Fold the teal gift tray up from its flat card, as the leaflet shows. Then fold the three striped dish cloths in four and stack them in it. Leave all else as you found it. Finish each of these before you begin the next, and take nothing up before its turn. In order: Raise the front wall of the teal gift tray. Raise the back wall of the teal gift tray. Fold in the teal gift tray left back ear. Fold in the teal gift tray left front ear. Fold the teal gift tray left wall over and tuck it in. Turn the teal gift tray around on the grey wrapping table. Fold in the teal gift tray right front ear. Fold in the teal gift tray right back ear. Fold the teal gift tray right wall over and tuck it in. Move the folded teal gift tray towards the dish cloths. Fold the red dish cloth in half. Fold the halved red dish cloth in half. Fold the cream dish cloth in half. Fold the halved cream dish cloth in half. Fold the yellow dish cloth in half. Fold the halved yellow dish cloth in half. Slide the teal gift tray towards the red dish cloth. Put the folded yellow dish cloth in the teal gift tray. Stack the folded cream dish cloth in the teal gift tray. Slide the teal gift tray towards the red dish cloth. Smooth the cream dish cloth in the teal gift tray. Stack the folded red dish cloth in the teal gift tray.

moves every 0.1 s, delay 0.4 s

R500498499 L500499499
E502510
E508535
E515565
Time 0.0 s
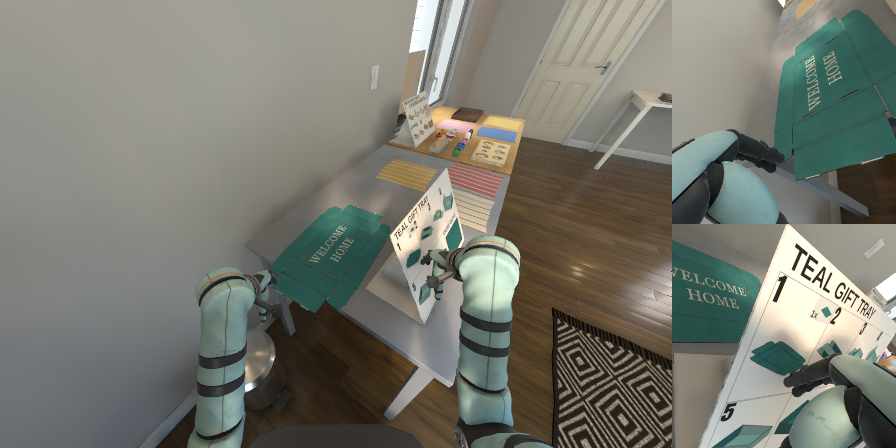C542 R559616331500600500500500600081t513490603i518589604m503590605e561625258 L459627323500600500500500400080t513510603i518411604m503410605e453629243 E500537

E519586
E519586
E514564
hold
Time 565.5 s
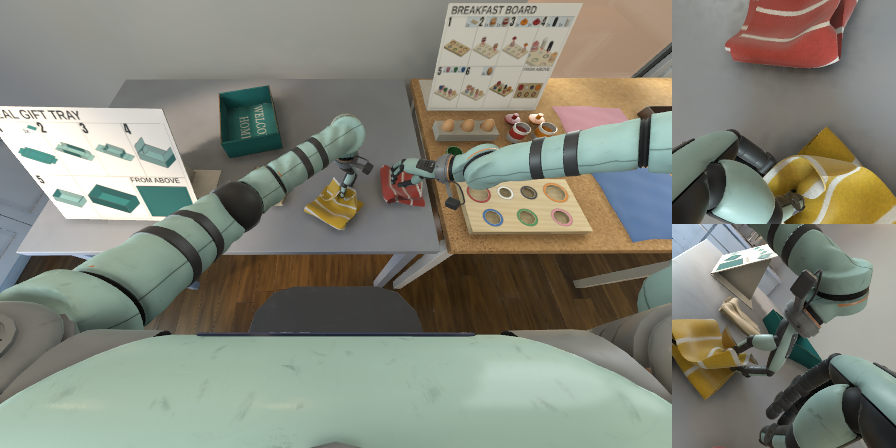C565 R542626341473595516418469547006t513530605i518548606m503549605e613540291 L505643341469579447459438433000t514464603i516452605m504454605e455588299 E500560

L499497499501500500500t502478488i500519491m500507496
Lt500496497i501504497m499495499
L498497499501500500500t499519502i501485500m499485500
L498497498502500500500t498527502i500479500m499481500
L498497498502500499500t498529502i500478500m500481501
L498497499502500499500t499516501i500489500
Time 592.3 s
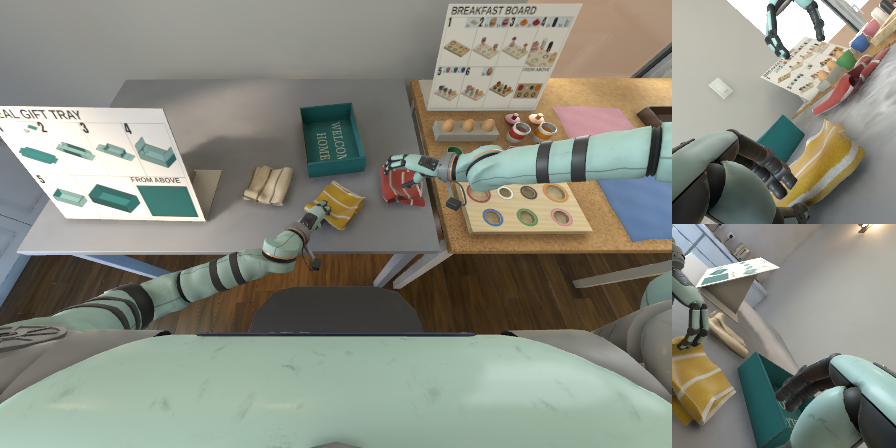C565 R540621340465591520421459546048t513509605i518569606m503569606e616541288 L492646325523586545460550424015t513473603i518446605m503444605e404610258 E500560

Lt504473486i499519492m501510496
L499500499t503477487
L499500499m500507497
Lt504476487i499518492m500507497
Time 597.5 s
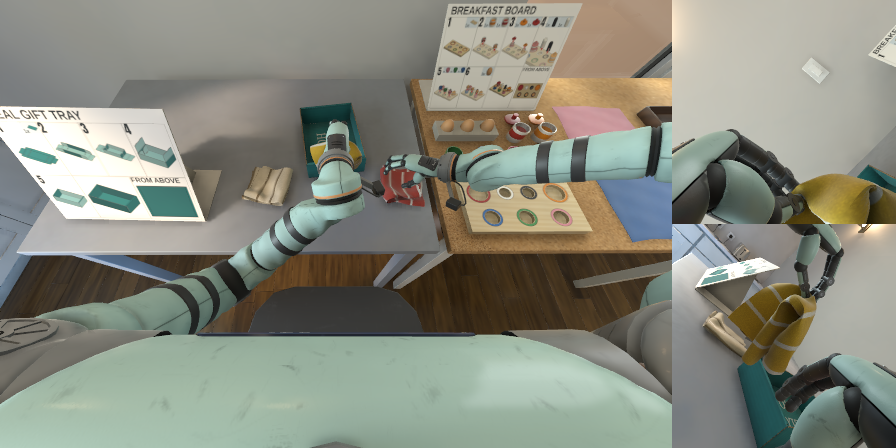C565 R540621340465591520421459546048t513509605i518569606m503569606e616541288 L501594345495576564505565424000t513464603i518453605m503454604e447614271 E500560

hold
hold
hold
hold
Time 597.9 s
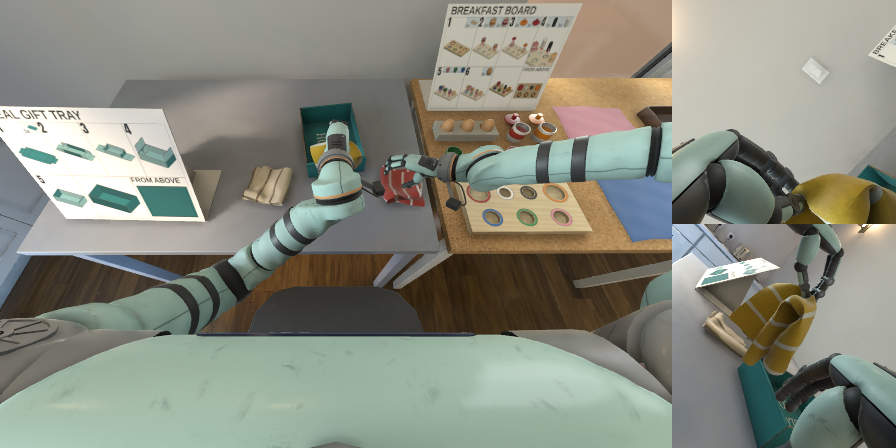C565 R540621340464591520421459546048t513509605i518569606m503569606e616541288 L501594345495576564505565424000t513464603i518453605m503454604e446614271 E500560

hold
hold
hold
hold
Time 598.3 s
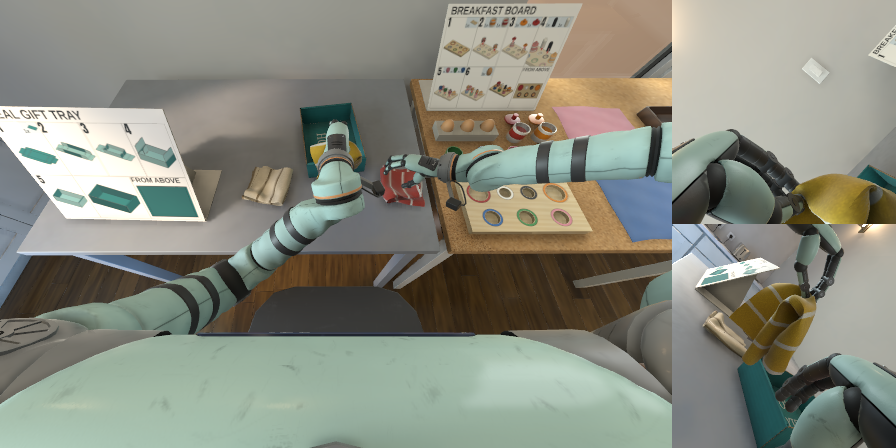C565 R540621340464591520421459546048t513509605i518569606m503569606e616541288 L501594345495576564505565424000t513464603i518453605m503454604e446614271 E500560

L500506499499500500500
L500514498498500499500
L500517498497501499500
L500517498497501500500e494501499
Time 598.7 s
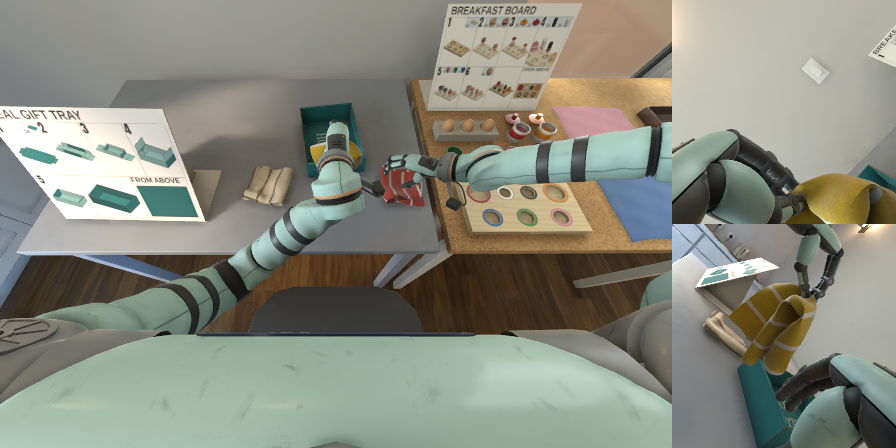C565 R540621340464591520421459546048t513509605i518569606m503569606e616541288 L501594345495576564505565424000t513464603i518453605m503454604e446614271 E500560

L500517498498500500500
L500516499498500500500
L500516498497501499500
L500515498
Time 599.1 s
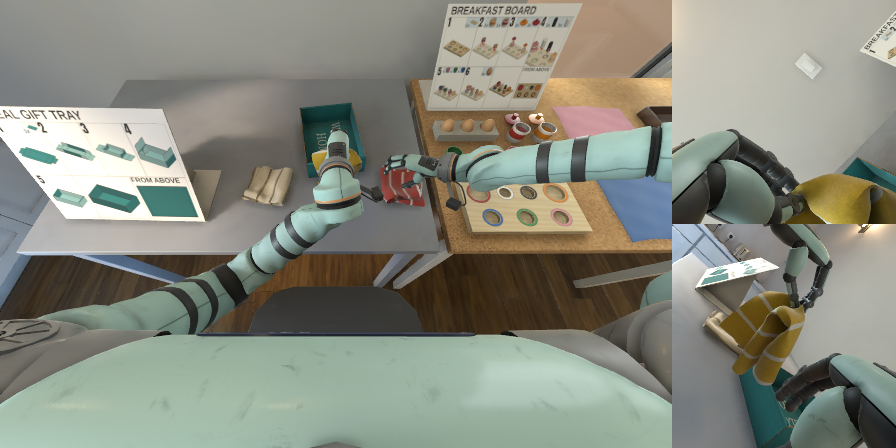C565 R540621340464591520421459546048t513509605i518569606m503569606e616541288 L502602345496579561504562421000t513465603i518453605m503454604e445615269 E500560

L500509498499500500500
L499502499499500500500
hold
hold
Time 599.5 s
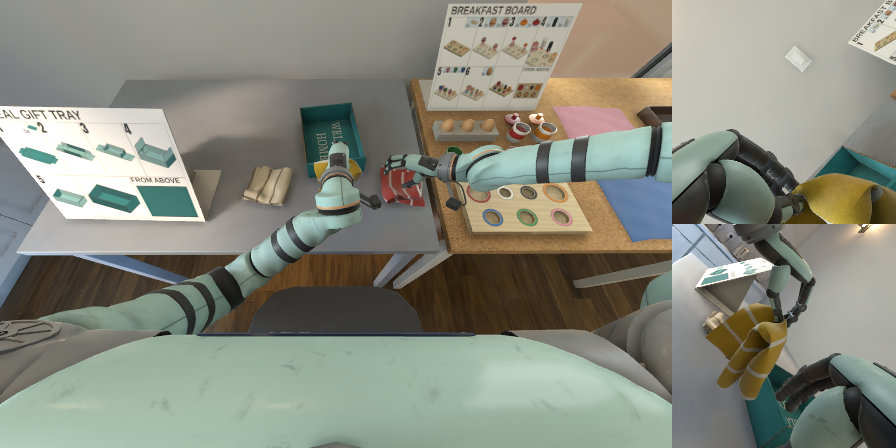C565 R540621340464591520421459546048t513509605i518569606m503569606e616541288 L502609345497581559504559419000t513465603i518453605m503454604e443616267 E500560

hold
hold
hold
B507500500
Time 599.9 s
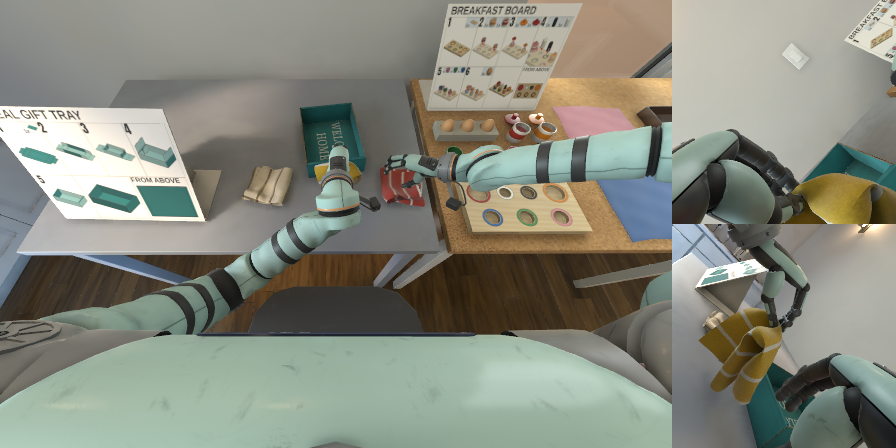C565 R540621340464591520421459546048t513509605i518569606m503569606e616541288 L502611345497581558504558419000t513465603i518453605m503454604e443616267 E500560

B520500500
B531500500
B534500500
B526500500
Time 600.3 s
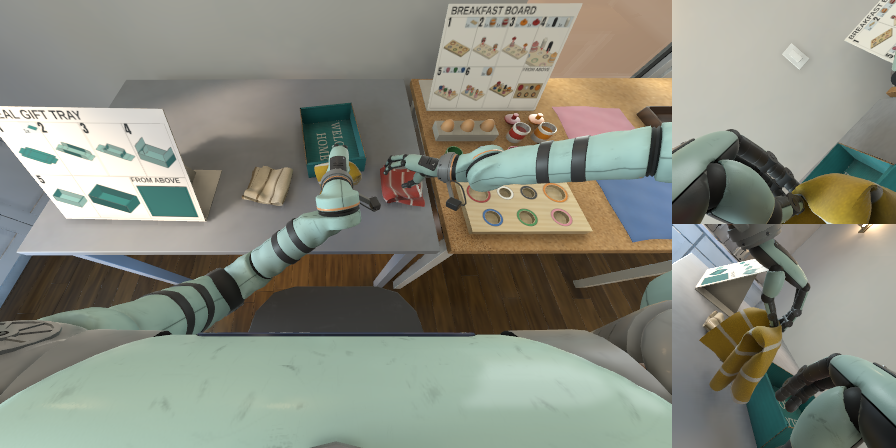C565 R540621341464591520421459546048t513509605i518569606m503569606e616541288 L502611345497581558504558419000t513465603i518453605m503454604e443617267 E500560

hold
hold
hold
hold
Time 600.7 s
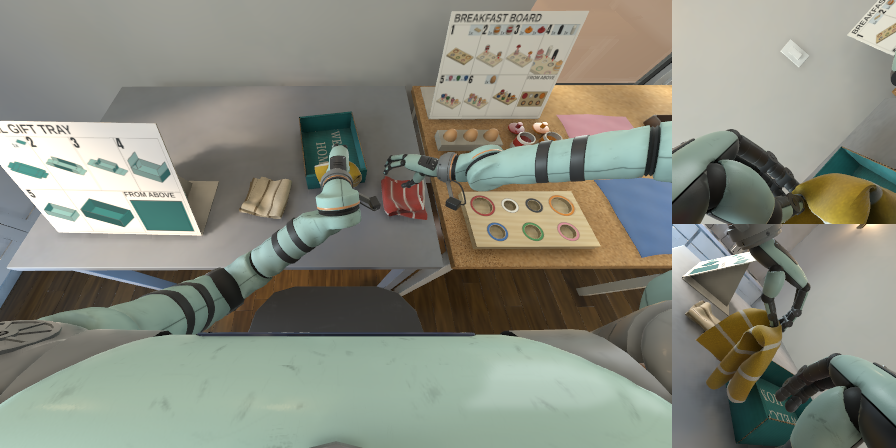C565 R540621340465591520421459547048t513509605i518569606m503569606e616541286 L502611345497582558504558419000t513465603i518453605m503454604e443616264 E500560

hold
hold
hold
hold
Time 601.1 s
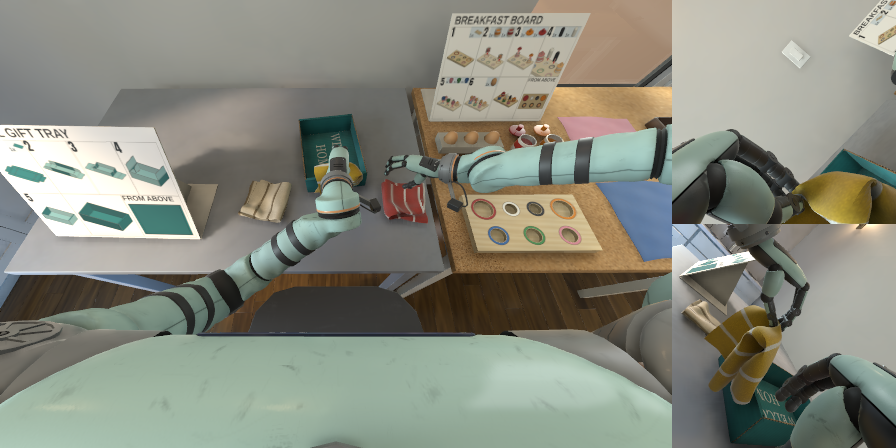C564 R540620340464591521421459546048t513509605i518569606m503569606e617541289 L503610344497581559504559419000t513465603i518453605m503454604e443617268 E500560

hold
hold
hold
hold
